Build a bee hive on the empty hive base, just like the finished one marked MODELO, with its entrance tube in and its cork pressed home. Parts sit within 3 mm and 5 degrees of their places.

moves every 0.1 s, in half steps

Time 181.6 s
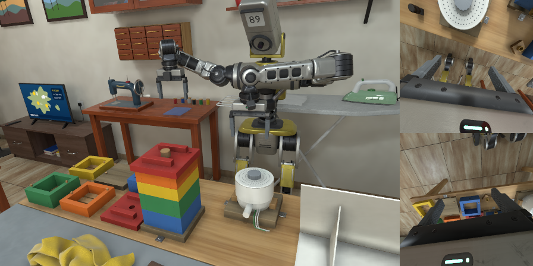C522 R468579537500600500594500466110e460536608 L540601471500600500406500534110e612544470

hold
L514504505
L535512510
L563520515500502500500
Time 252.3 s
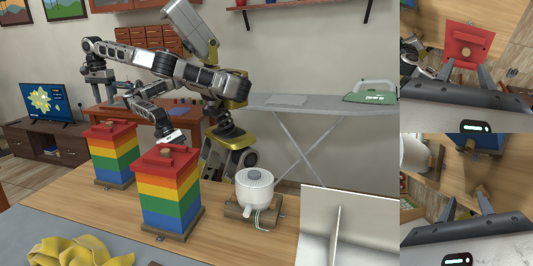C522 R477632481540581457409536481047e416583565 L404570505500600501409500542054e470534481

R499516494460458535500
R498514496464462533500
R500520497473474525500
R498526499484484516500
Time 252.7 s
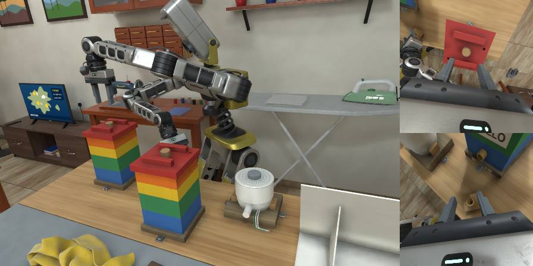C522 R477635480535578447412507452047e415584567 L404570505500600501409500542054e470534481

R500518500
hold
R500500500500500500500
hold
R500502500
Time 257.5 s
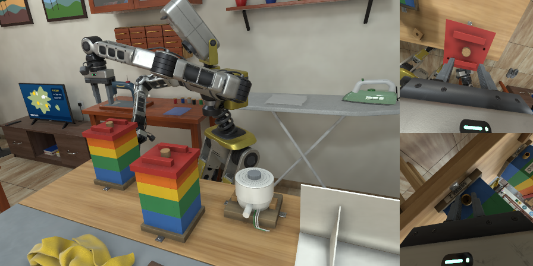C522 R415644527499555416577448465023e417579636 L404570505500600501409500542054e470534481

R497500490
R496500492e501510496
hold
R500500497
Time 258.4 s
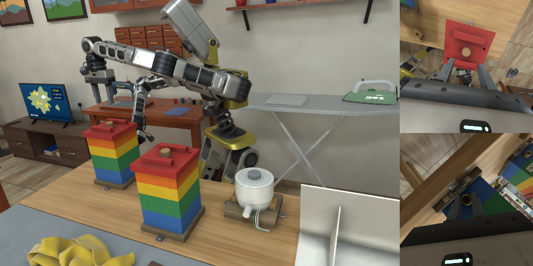C522 R414644525499555416577447464023e416580635 L404570505500600501409500542054e470534481

R493500485
R494502488
R496502492
hold
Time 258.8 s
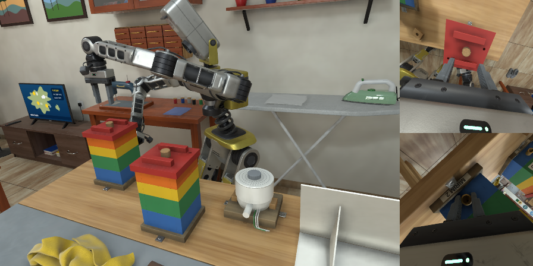C522 R413644522499554416577447465023e415580632 L404570505500600501409500542054e470534481

hold
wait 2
R500500500500500500517
hold
hold
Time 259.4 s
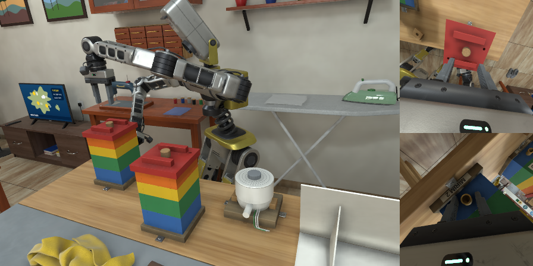C522 R413644522499554416577447465040e415580632 L404570505500600501409500542054e470534481

R500500500
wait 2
R507500515
R514498532
R521494549
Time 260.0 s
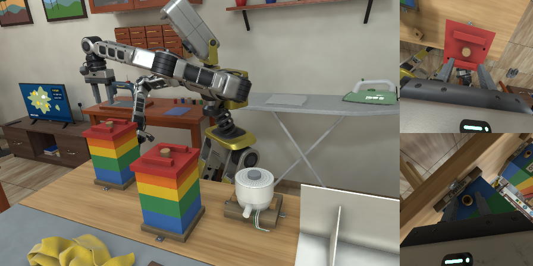C522 R415644527499554416577447465040e416580635 L404570505500600501409500542054e470534481

R526486560
R528466564
R526448560
R520450544e532452545
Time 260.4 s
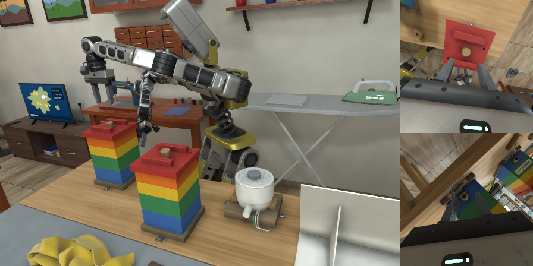C522 R421635541498554416577448464040e424571648 L404570505500600501409500542054e470534481

R514460525
R507480510
R502494501
hold
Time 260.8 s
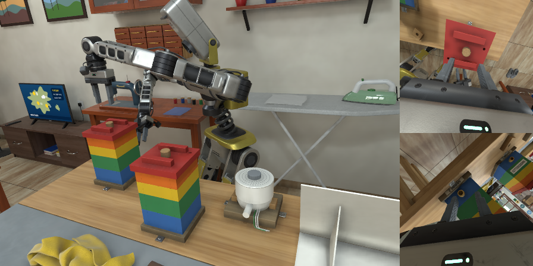C522 R422632543499555416577447465040e427567652 L404570505500600501409500542054e470534481

hold
hold
hold
hold
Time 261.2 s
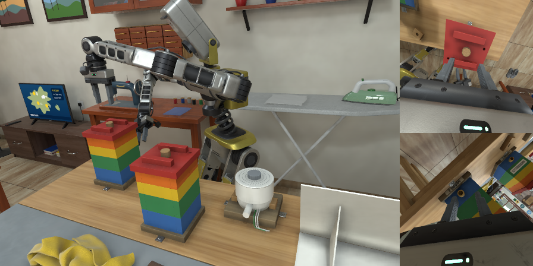C522 R422632543499554416577447465040e427567652 L404570505500600501409500542054e470534481

hold
hold
hold
hold
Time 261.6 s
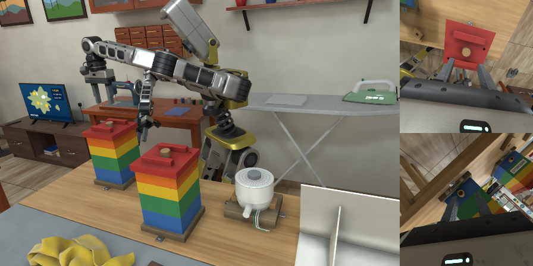C522 R422632543499554416577447465040e427567652 L404570505500600501409500542054e470534481

done
